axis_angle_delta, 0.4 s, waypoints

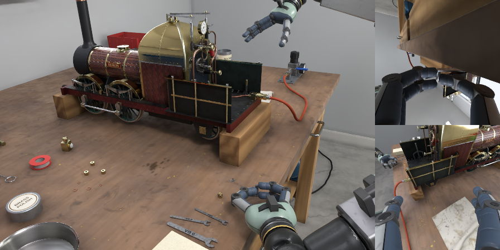R 644 -267 246, 30 75 -59, 93 -36 2, 126, tips 0 -75 146, 12 74 147, -12 74 147. L 475 228 32, 53 -84 -14, 85 53 1, 2, tips 0 11 129, 12 -8 130, -12 -8 130. Camera 297 777 463, 48 -76 -44, -86 -52 -4

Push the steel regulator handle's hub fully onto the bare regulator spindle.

right position: 0.0 0.0 0.0
left position: 0.0 0.0 -0.2; rotation: 0.98 -0.14 -0.17 0.1; gripper: 0.0; thumb: 0.0 -0.5 -0.2; index: 0.0 0.4 -0.2; middle: 0.0 0.4 -0.2
